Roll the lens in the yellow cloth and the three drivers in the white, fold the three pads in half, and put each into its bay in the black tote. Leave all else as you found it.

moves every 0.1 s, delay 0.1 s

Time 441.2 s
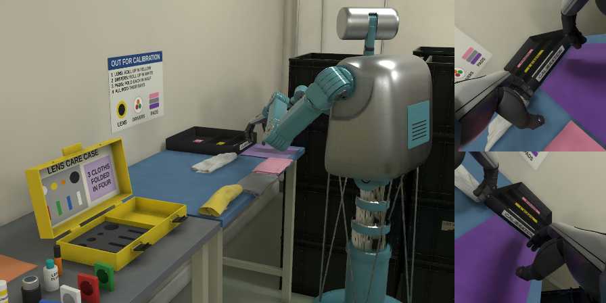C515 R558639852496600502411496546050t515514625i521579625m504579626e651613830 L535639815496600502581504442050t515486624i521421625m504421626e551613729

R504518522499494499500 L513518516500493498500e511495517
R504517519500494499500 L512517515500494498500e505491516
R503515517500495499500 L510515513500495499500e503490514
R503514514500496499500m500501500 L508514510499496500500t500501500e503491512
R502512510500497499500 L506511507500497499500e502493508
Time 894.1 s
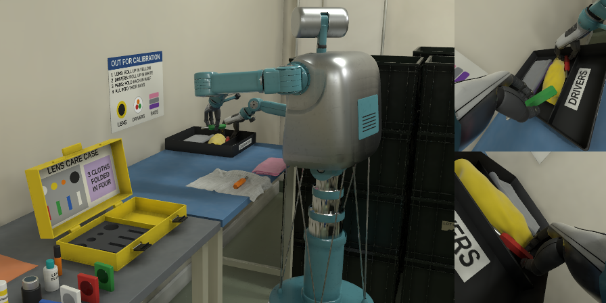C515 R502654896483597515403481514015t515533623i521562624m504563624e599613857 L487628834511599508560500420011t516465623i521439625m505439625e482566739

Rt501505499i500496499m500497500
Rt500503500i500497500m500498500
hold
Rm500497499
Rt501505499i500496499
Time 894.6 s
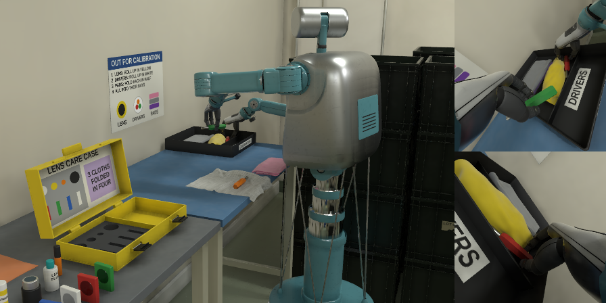C515 R502654896483597515403481514017t515531624i521562625m504563625e599613857 L487628834511599508560500420011t516465623i521439625m505439625e482566739

Rm500496499
hold
hold
R500501500t500506499
R500500500
R500499500i500496499
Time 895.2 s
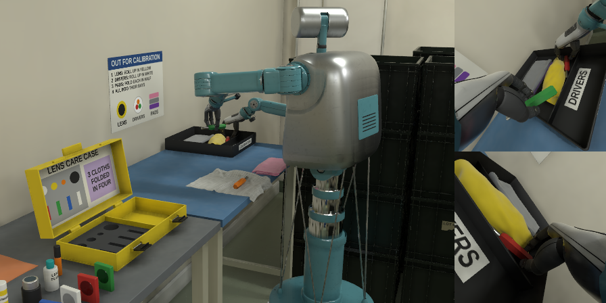C515 R502654896483597515403481514017t515531624i521562625m504563625e599613857 L487628834511599508560500420011t516465623i521439625m505439625e482567739

R501499500
R501498500i499495499
R500497500m500497499
R500496500t501506498m500497499
R500496500i500496499
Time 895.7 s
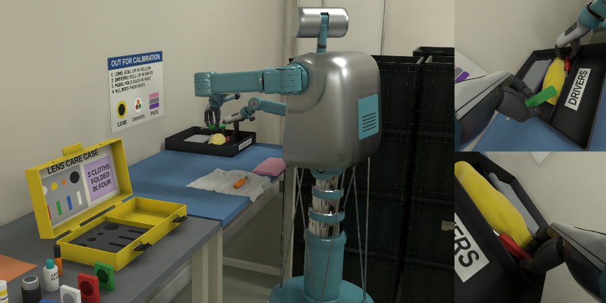C515 R503653896483597515403481514014t515532624i521560625m504561625e599613858 L487628834511599508560500420011t516465623i521439625m505439625e482566739

R501497500t501505499m500498500
R501497500
R500498500
R500498500t500502500i500498500m500499500
R500498500
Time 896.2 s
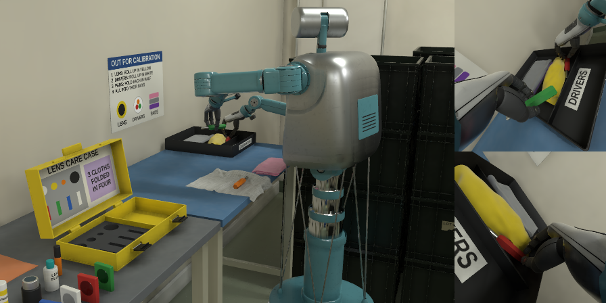C515 R503651896483597515403481514005t516538623i521557624m504558625e600612858 L487628834511599508560500420011t516465623i521439625m505439625e482566739

R500498500t499496502i500503501m500501501
R500498500
hold
Rt500499500
hold
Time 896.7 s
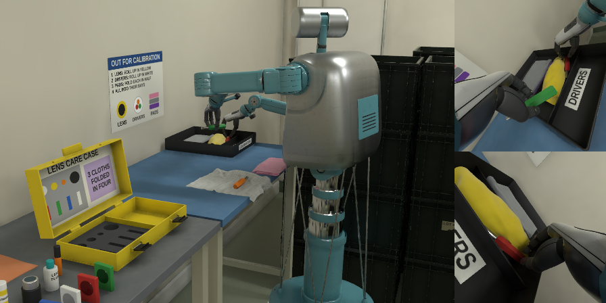C515 R503650896483597515403481514010t515534625i521559625m504559626e600612858 L487628834511599508560500420011t516465623i521439625m505439625e482566739

hold
Rt500499500i500501500m500501500
R500500500500500499500t500498500i500502500m500502500
R499501499499499498500
R499501499499499498500t500498500i500502500m500502500
R499501499499500498500t500498500m500502500
R499501499499500498500i500502500m500502500
R499501499499499498500t500498500i500502500m500502500
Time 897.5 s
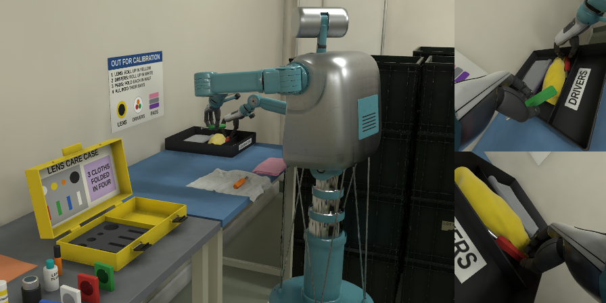C515 R503651896486598514402484514015t515532625i521562625m504562626e598611858 L487628834511599508560500420011t516465623i521439625m505439625e482566739

R499501499m500502500
R499502499499499499500t500498500i500502500m500502500
hold
R500501500t501498500m500501500
R500501500500499500500i500502500m500502500
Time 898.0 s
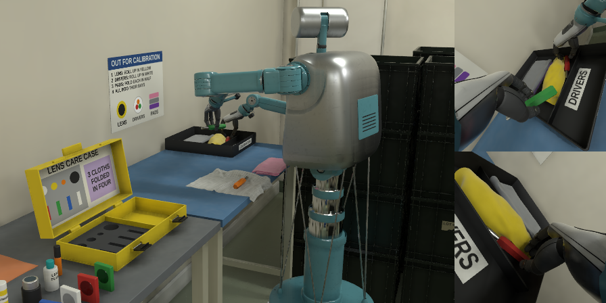C515 R502652895488599512402487512020t515529625i521565625m504565626e597610859 L487628834511599508560500420011t516465623i521439625m505439625e482566739

R499502500
R499502500499499500500t500499500
R499503500t500499500
R499502501499500501500
R499502500t500499500
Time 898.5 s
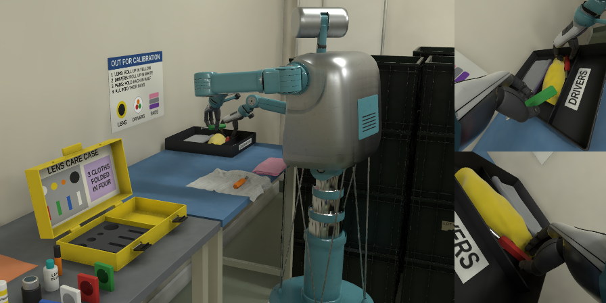C515 R502653895488599511401487511024t515528625i521566625m504566626e596610859 L487628834511599508560500420011t516465623i521439625m505439625e482566739

R500503500500499501500
R500503500m500501500
R499503501t500499500i500501500m500502500
R499503501499500500500
R499503500m500503500
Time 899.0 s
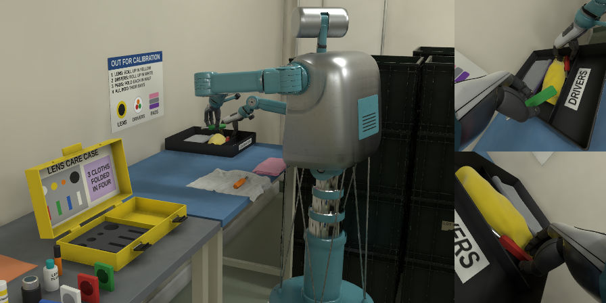C515 R502654895486599510402485510024t515527625i521567625m504565625e596610859 L487628834511599508560500420011t516465623i521439625m505439625e482566739

R499503500499500500500
R499504501m500505501
R499504501499500500500
Rm500506502
R499504500m500507502
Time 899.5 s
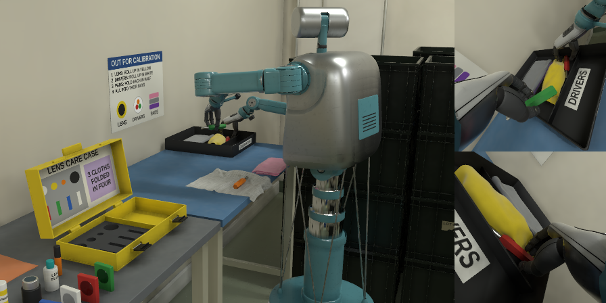C515 R501654895485599509402484510025t515526625i521567625m504564624e596610858 L487628833511599508560500420011t516465623i521439625m505439625e482566739

R499504500500500500500m499508502
Rm499508502
Rm499508502
R498504501m499508502
Rm499509503
hold
Rm500510502
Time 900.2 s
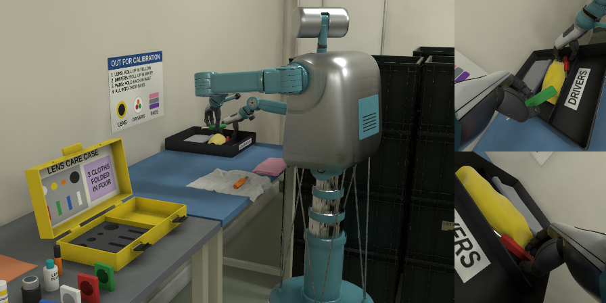C515 R502654895485598509402484510025t515527624i521567625m504565625e596610858 L487628833511599508560500420011t516465623i521439625m505439625e482567739

Rt501500500m500504501
Rt501504499i500497499m500500499
Rt501508499i500495499m500498500
R499504500t501508498i500495499m500499500
Rt501509498i500496499m500499500
R500503500t501511497i500496499m500498499
Ri500496499
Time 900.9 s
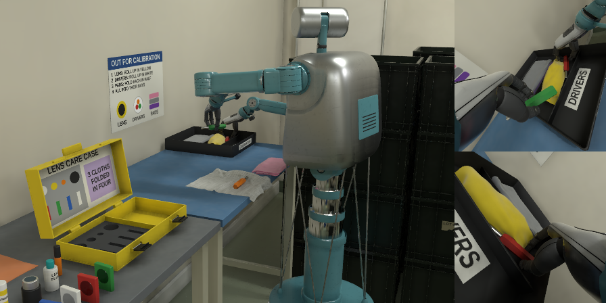C515 R501655895484598509402484510019t515530624i521563624m504564625e596610858 L487628834511599508560500420011t516465623i521439625m505439625e482567739

Lt504485495m499504499
R500502500
hold
hold
Lt502486495m500502499
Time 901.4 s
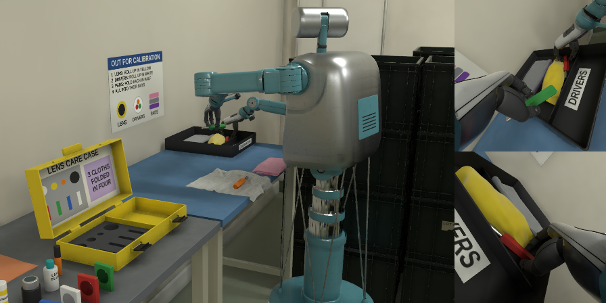C515 R501655895484598509402484510018t515530624i521563624m504564625e596610858 L487628834511599508560500420011t517465624i521439625m503440625e482566739

hold
hold
hold
hold
Lt501487495i499511496m501502499
hold
